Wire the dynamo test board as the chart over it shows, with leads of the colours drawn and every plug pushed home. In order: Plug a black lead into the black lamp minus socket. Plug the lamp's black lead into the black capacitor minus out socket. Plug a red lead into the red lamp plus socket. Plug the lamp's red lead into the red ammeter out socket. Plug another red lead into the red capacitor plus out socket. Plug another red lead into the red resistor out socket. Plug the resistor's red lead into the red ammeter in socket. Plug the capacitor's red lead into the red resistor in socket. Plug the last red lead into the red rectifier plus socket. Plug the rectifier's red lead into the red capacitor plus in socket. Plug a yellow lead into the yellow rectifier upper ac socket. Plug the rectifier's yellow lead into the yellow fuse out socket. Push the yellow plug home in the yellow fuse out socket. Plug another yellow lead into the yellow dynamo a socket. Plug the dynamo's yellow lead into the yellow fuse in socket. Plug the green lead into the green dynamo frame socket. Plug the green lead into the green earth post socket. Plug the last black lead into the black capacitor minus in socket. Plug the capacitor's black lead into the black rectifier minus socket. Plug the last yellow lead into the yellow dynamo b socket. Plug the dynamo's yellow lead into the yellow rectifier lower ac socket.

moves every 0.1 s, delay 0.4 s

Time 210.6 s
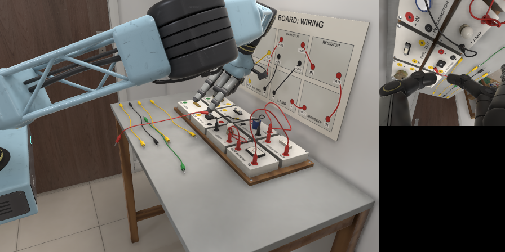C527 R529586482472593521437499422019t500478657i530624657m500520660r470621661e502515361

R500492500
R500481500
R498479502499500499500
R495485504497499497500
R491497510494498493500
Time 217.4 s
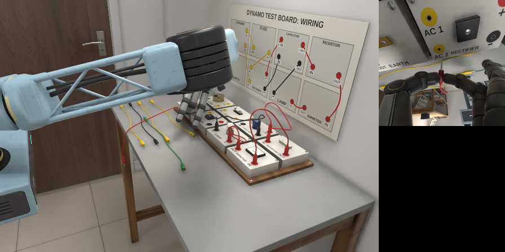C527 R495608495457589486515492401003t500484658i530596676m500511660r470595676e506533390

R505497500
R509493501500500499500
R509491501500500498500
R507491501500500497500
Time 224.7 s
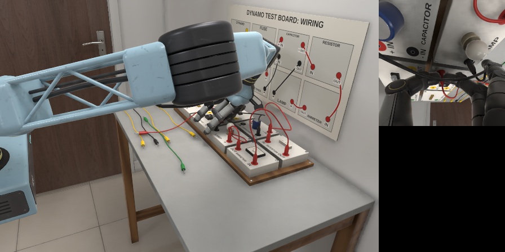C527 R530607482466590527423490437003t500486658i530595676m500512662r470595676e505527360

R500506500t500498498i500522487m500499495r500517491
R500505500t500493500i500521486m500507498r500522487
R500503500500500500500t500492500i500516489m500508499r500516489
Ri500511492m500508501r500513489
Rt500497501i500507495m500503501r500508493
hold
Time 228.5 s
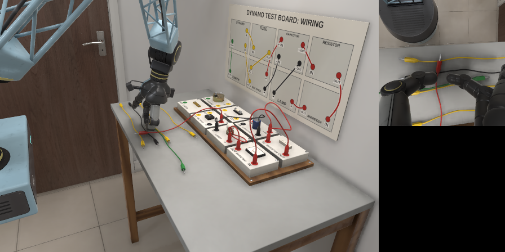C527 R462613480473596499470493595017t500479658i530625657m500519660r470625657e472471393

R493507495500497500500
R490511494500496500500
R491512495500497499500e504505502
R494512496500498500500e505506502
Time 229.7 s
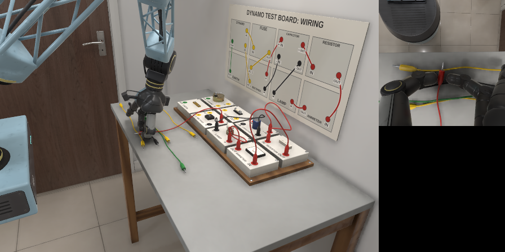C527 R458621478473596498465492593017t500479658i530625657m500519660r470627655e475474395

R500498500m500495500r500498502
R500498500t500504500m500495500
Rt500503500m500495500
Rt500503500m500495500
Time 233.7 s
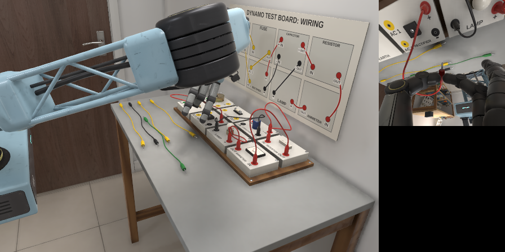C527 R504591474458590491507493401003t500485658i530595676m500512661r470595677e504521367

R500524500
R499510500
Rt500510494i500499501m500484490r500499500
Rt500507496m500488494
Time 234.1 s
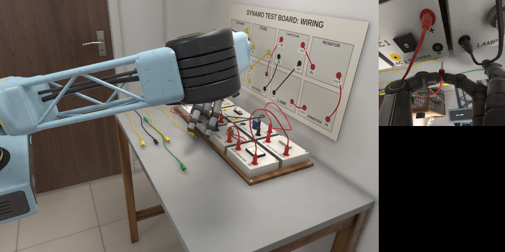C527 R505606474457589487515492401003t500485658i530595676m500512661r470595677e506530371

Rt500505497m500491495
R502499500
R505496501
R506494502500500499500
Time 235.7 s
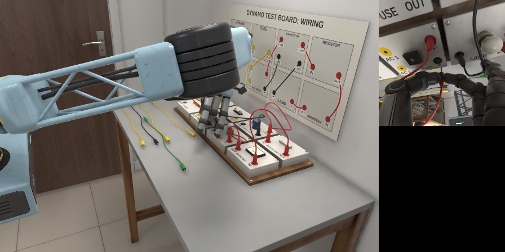C527 R513605475465593487515492401003t500485659i530593677m500512661r470594677e506528373

R500456500
R500448500e493478500
R500449500m500489494r500501500
R503459500500504501500t500507496m500488493
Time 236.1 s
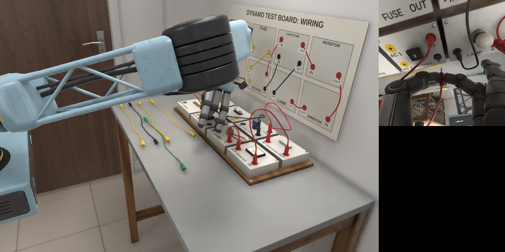C527 R514601475466593487514492401003t500485659i530594677m500512661r470594677e505525373

R507473501500511501500t500509495m500486492
R513487501501519500500t500510494m500485491
R518495501501526500500m500483490
R521498501501530500500t500511493m500482488
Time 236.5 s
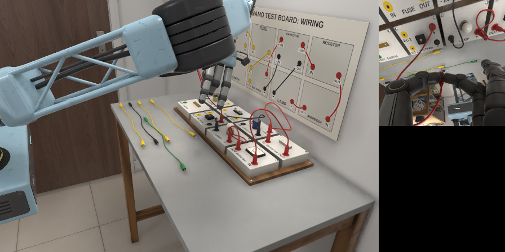C527 R514578476466593488514492401003t500485659i530594677m500512661r470595676e502516373

R522499501501531500500
R521500502501532499500
R521500502501532499500
R520500502502532499500
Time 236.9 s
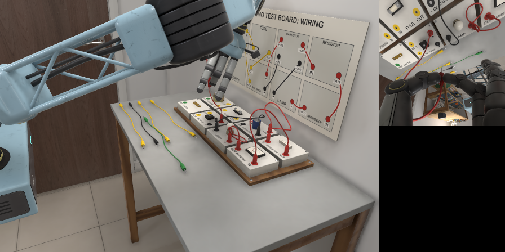C527 R520572476464593500482493402003t500485659i530594677m500512661r470595676e501512370

R521502502502532499500
R521504502501532498500
R521508502501531498500
R520510503501531498500
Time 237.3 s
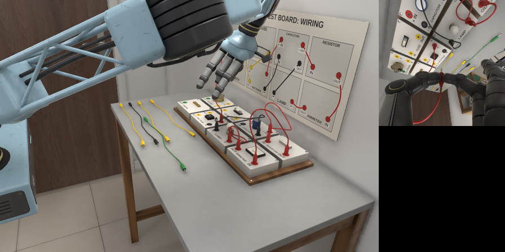C527 R529572478468593517439494421003t500485659i530594677m500512661r470595677e499508363

R521511502501532499500
R520511503500532499500e491484497
R520511503500532498500e490482503
R520512503500532498500
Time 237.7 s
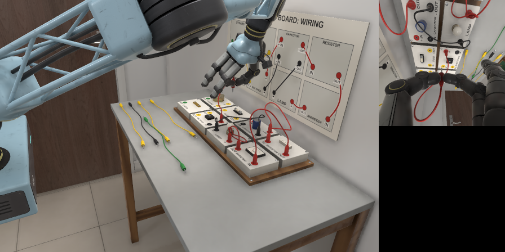C527 R538574479480593529412496453003t500485659i530594677m500512661r470595677e496503357

R520511504500532498500
R519512504499529498500
R516514503499525498500
R512520502500518498500
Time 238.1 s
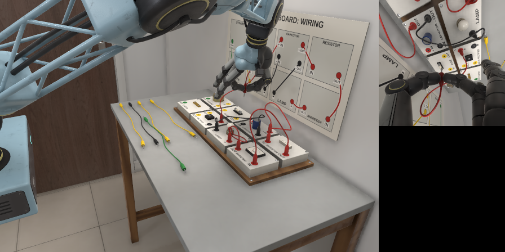C527 R549579481499593536400497506003t500485659i530594677m500512661r470595677e492496356

R506530501500510498500
R502535500
R500532500
R500521499500500500500m500483490r500499500
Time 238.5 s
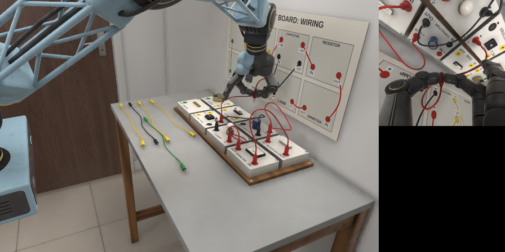C527 R557585482515593532411498546003t500485659i530594677m500512661r470595677e488488364

R499510500t500507495i500499500m500488493
Rt500506496m500490494
hold
hold
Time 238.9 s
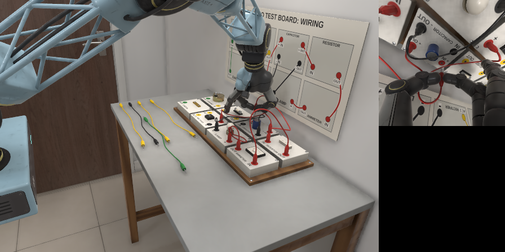C527 R558599482517593531414499551003t500485659i530594677m500512661r470595677e490491368

hold
R501500500500494499500
R502501500500487500500
R503502499500483500500
R503502499500482500500t500507496i500501500m500489494r500501500
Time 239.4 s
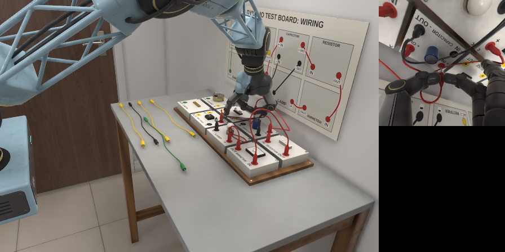C527 R558600482517593532414499551003t500485659i530594677m500512661r470594677e491492368

R501501500500483500500t500508495m500487492
R502501500500485500500t500509494m500485491
R501501500500491500500t500510494m500484490
R500500500t500511493m500482489
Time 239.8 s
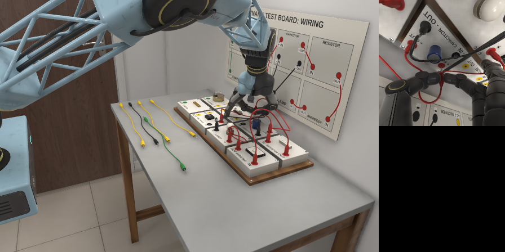C527 R558600482512593534407499536003t500485659i530594677m500512661r470594677e494497365

Rt500510494i500499500m500484490
Rt500507495m500488493r500499500
Rt500506496m500490494
R500500500501500500500t500507496i500501499m500489494r500500499
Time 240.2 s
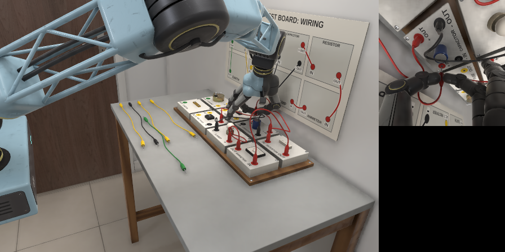C527 R559601482506593535401500517003t500485659i530595676m500512661r470595676e497505362

R500504499505500500500t500509494m500485491r500501499
R500507498509500500500
R500507500507500500500t500510494m500483490r500501500
R500506502
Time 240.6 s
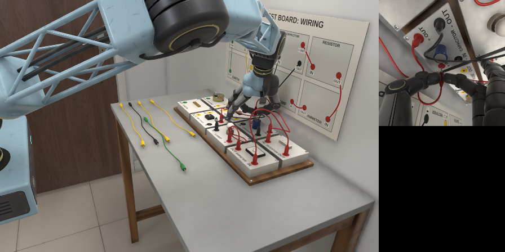C527 R559601482505593535401499516003t500485659i530594677m500512661r470594677e497505362

R499505504m500485491
R500504502
R500504500m500483490
R500505500500500501500t500512493i500499501m500481488
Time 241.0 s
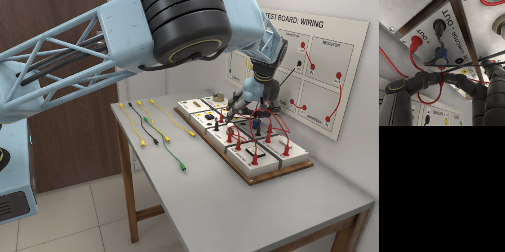C527 R559603482505590543401498516003t500485659i530595676m500512661r470595676e498508356

R500506499501500503500t500514491m500478485
R500506500501500505500t500515490m500476483
R499506500501500504500t500517489m500473481
R499507500t500518488m500471479
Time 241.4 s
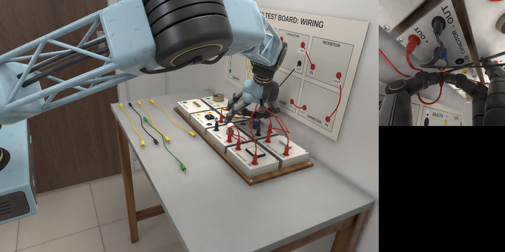C527 R559604483505590544401498516003t500485659i530596675m500512662r470595676e499510357

hold
Rt500518488
hold
hold
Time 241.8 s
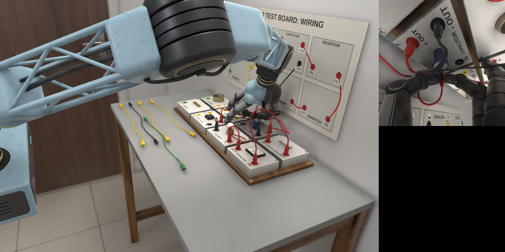C527 R559605483500589545402491516003t500485659i530595676m500512662r470595676e501514356

R499504500500500501500t500523483m500464470
R499505500500500502500t500524482m500463468
R500505501500500503500m500462467
R499505501500500503500t500524482
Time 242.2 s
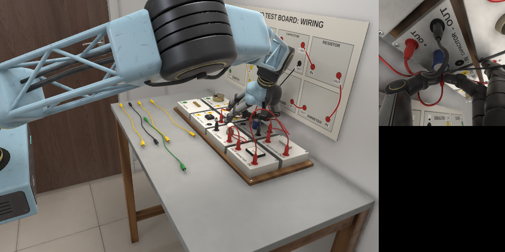C527 R559606483498589545402490516003t500486659i530595676m500512662r470595676e501515356

hold
R499504500500500501500
hold
hold
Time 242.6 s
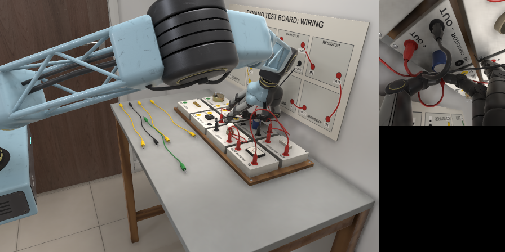C527 R559607483495589545402486516003t500486658i530595676m500512662r470595676e502517357

R500508500
R500512500
R500514500
R500515501
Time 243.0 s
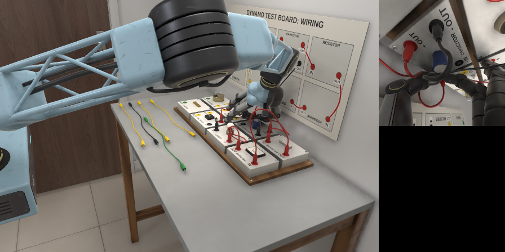C527 R559607483494589546402485516003t500486658i530595676m500513662r470595676e502518356

R499515501
R499516500
hold
hold
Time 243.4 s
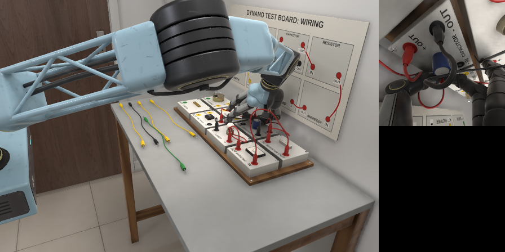C527 R559608483493588546403484516003t500486658i530596675m500513662r470595676e502519357

hold
R499513500t500521485i500501500m500464471r500502499
R499511500t500510492i500509495m500479484r500514493
R499510500t500497499i500521487m500498495r500523486
R499509500t500492501i500524484m500506498r500522486
R499507500t500491501i500524483m500507499r500516489
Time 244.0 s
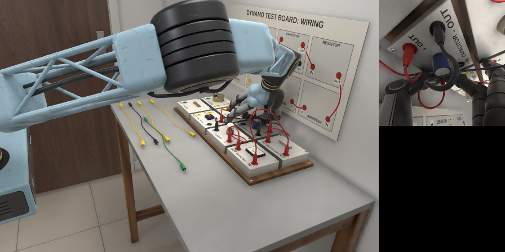C527 R559608483492588547403483516003t500486658i530597675m500513662r470595676e503520357

Ri500525482m500506500r500511491
Rt500495502i500525481m500504500r500506495
Rt500496502i500527479m500501500
R495503501t500496502i500528476m500499500
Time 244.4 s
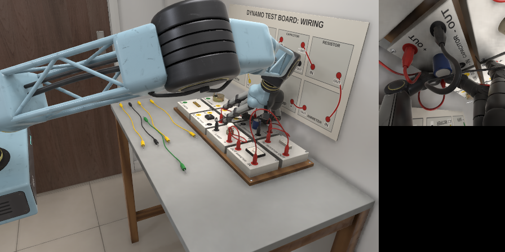C527 R560609483493588546403484516004t500486656i530602672m500514660r470611668e503520357

R494500502t500495503i500530474
R494496502i500531473
R494493502
R494492502t500496502i500532471
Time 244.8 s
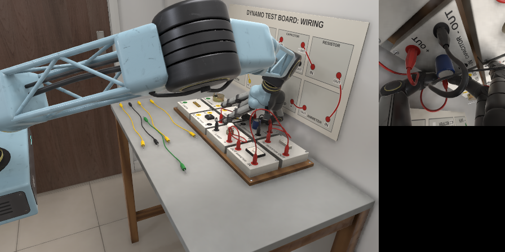C527 R561609482493589546403484517017t500480656i530607670m500521660r470624657e503520357

R494493503500499501500i500533469
Rt500498501i500534468
R498499501t500502499i500506494
R501501498i500492508
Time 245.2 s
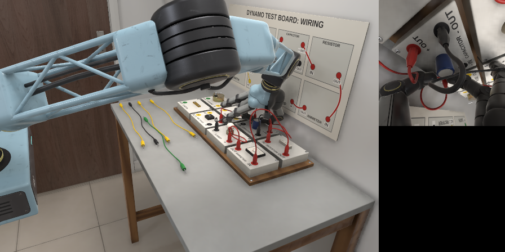C527 R561609482495589546402486517019t500477658i530608669m500520660r470625657e502518357

Ri500490510
R500500500t500502499i500492508
hold
R500498498t500500499m500501500
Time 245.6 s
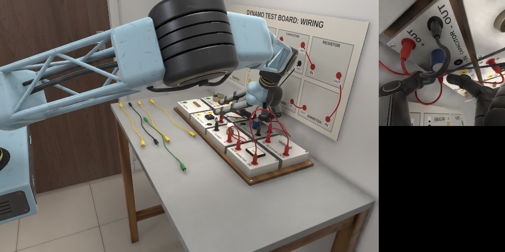C527 R559607483494589545402485515021t500475659i530635646m500520660r470625657e502518357

R498489491t500499500
R497478484
R497462479
R497452481
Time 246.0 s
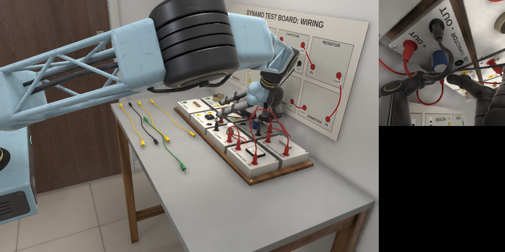C527 R559607483494589545402485516018t500478658i530626655m500520660r470625657e502518357

R496448487
R493453493498499501500
R481467497494498501500
R465482500491497501500
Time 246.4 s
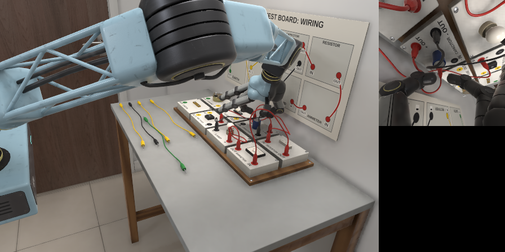C527 R558597477494589546402485516020t500477658i530625657m500520660r470625657e499512351

R449493502487496501500
R439498501483495501500
R433500500481494500500
R432502500481494500500
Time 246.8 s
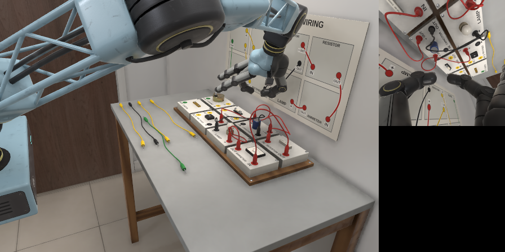C527 R554578473493590542402485515020t500477658i530625657m500520660r470625657e493501349

R433507500481495501500
R436516501482495501500
R441529501483496501500
R446539500485496500500e501501538
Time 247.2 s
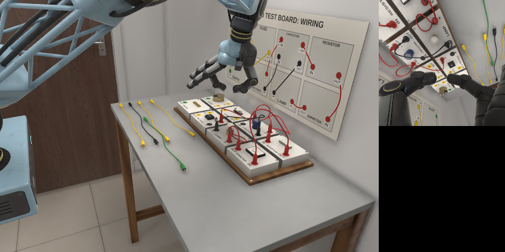C527 R529577472491597521401488511020t500477658i530625657m500520660r470625657e485485356

R451542501486496500500e505507538
R456541500488497500500
R468539500491498500500
R481536500495499500500
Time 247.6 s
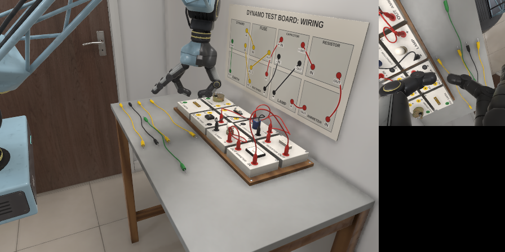C527 R501584472491599494401491507020t500477658i530625657m500520660r470625657e478475371

R492532500
R497525500
R499514500500500501500
R500504500
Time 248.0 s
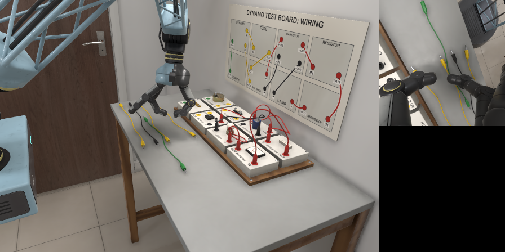C527 R483602471492597476400493504020t500477658i530625657m500521660r470625657e480479386

hold
hold
R500501498500495500500
R500503497500490500500
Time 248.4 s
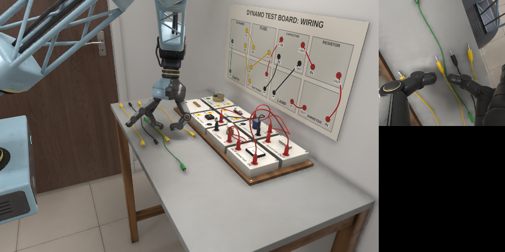C527 R480613471492596474400492504020t500477658i530625657m500521660r470625657e483484391

R500504496500488500500
R500505496500487499500e503504498
R500505496500487499500e503504498
R500505496500487500500e502502498
